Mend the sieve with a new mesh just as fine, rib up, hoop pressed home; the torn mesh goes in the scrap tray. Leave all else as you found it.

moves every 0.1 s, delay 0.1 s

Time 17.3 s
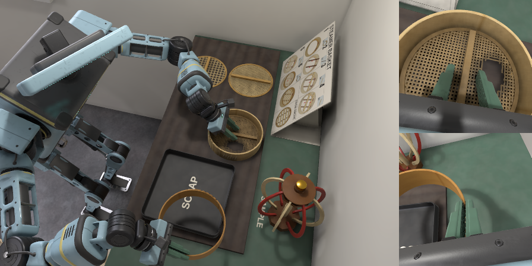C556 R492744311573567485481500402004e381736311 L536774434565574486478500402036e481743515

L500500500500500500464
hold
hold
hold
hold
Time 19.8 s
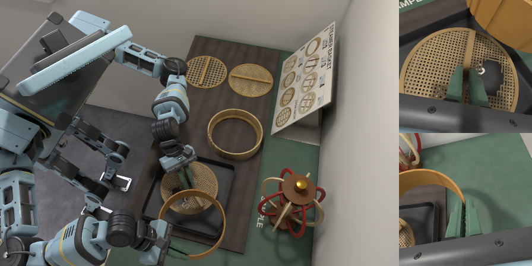C556 R492744311573567485481500402004e381736311 L493764374535575443414501448011e476739480

L500526501500501500500
L500514501
L500506501
hold
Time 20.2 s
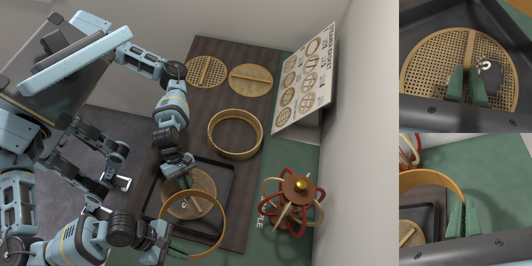C556 R492744311573567485481500402004e381736311 L493776373534574442414500450011e475744481

hold
L501501500500500500525
hold
hold
hold
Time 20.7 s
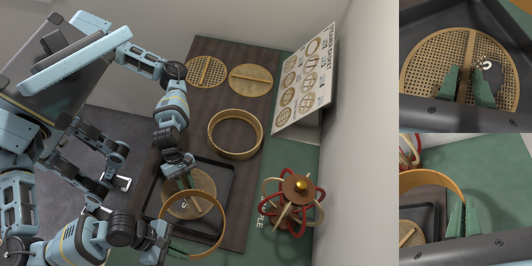C556 R492744311573567485481500402004e381736311 L493776373534574442414500450032e475745481

L499497500
L498485501
L499470505500499500500
L503458514500498500500
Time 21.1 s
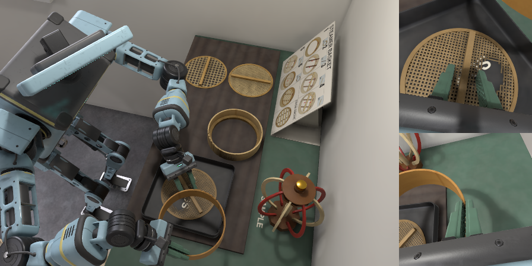C556 R492744311573567485481500402004e381736311 L492774374534574442414500450036e476744481

L508455525500497499500
L518466539499494499500
L526481550499492499500
L531490555499492500500
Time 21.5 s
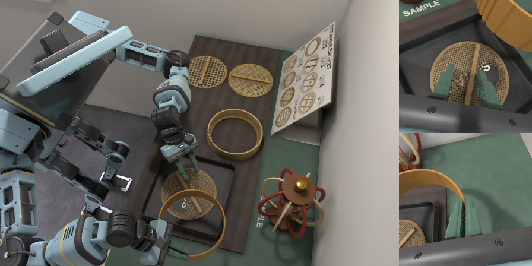C556 R492744311573567486481500402004e381736311 L496756384538573444416501445036e479736489

L531492556499492500500e506496550
L531492556499491499500
L531492556499491499500
L530494557499491499500
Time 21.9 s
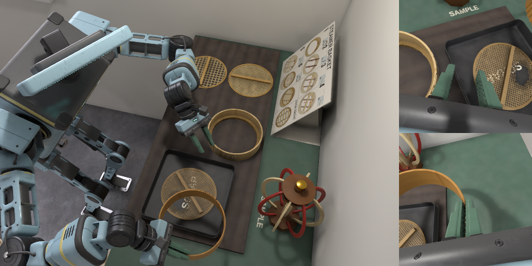C556 R492744311573567486481500402004e381736311 L509752408545572447424500435036e482735510

L529495557499491499500
L529497558500490500500
L528498558500490500500
L527500559500490500500e487497541
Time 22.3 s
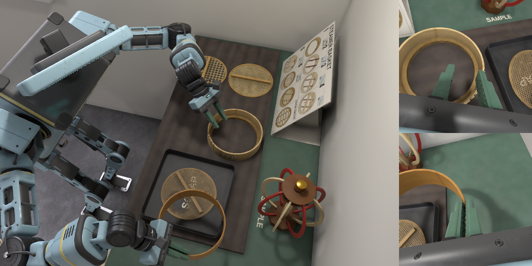C556 R492744311573567486481500402004e381736311 L522750433553571453434500425036e480735530

L527501559500490501500e485496540
L526503560500490501500e484497536
L525505560501490501500e483499533
L524506560501489501500e483498530
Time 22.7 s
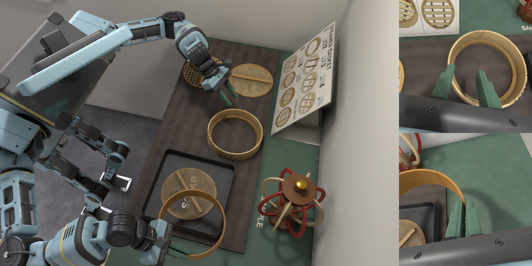C556 R492744311573567485481500402004e381736311 L533750458559571461446499416036e473734547

L524506560501489501500
L523508560501489502500
L523508560501489502500
L522508558501490501500
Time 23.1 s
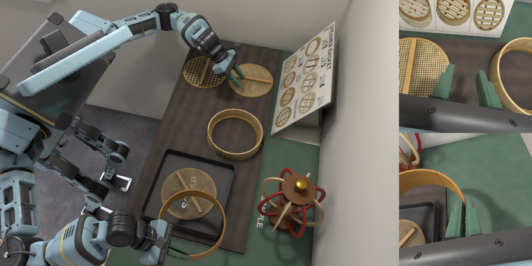C556 R492744311573567486481500402004e381736311 L544753484563573472460499408036e466734559

L520508554501491501500
L515505542501493501500
L510503528501495501500
L505502513
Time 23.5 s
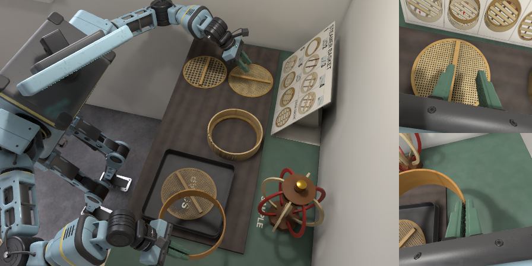C556 R492744311573567485481500402004e381736311 L552756507564574481472500404036e461734565

L501501504500499500500
hold
hold
L505513498500499500500e502500498
